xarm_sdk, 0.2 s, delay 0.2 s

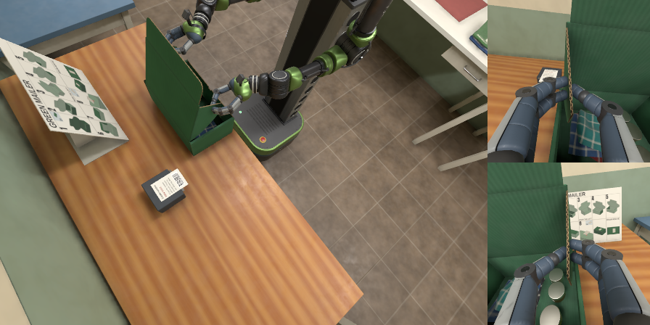R 561 -170 243, 97 0 -23, 0 -100 0, 0, tips 0 -8 143, 12 8 145, -12 8 146. L 561 128 243, 97 0 -23, 0 -100 0, 0, tips 0 8 144, 12 -8 146, -12 -7 145. Base. Camera 808 483 934, -28 -19 -94, -79 60 12
right.set_servo_cartesian([561.3, -170.0, 242.9, -179.8, -76.6, -0.4])
right.set_gripper_position(0)
right.move_thumb(0.0, -7.9, 143.5)
right.move_index(11.5, 8.4, 144.9)
right.move_middle(-11.5, 8.1, 145.6)
left.set_servo_cartesian([560.7, 127.6, 243.0, -179.9, -76.8, 0.1])
left.set_gripper_position(0)
left.move_thumb(0.0, 8.4, 144.0)
left.move_index(11.5, -8.4, 145.7)
left.move_middle(-11.5, -7.5, 144.8)
base.move(0.0, 0.0, 0.0)

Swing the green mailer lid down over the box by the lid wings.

right.set_servo_cartesian([554.1, -170.4, 236.1, -179.2, -78.1, -1.0])
right.move_thumb(0.0, -2.2, 141.0)
right.move_index(11.5, 3.8, 143.2)
right.move_middle(-11.5, 2.3, 143.2)
left.set_servo_cartesian([553.4, 127.4, 234.7, -179.7, -77.7, -0.2])
left.set_gripper_position(4)
left.move_thumb(0.0, 2.3, 141.4)
left.move_index(11.5, -1.1, 142.8)
left.move_middle(-11.5, -3.0, 142.9)
